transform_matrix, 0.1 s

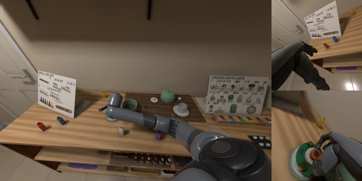R 618 -80 58, 1 -1 -100, 100 -2 1, 16, tips 18 23 108, 26 68 109, 6 45 63, -14 43 56. L 426 428 291, 0 1 -100, -100 0 0, 96, tips 17 13 122, 29 -106 123, 6 -107 125, -18 -107 121. Base. Head -25 38. Camera 128 -37 611, 71 -33 -62, -43 -90 0
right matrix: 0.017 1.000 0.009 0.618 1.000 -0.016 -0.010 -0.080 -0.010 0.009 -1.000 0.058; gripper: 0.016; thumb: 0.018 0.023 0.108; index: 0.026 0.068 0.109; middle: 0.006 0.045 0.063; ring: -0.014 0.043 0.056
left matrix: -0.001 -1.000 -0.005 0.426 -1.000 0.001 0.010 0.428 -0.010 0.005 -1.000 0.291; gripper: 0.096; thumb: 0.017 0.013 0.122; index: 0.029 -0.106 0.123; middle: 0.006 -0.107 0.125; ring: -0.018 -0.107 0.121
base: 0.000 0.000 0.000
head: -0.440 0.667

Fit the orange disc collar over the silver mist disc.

right matrix: 0.017 1.000 0.006 0.618 1.000 -0.017 -0.012 -0.081 -0.012 0.007 -1.000 0.056; gripper: 0.019; thumb: 0.018 0.021 0.108; index: 0.026 0.069 0.109; ring: -0.013 0.043 0.056
left matrix: -0.001 -1.000 -0.005 0.427 -1.000 0.001 0.010 0.428 -0.010 0.005 -1.000 0.291
head: -0.438 0.667
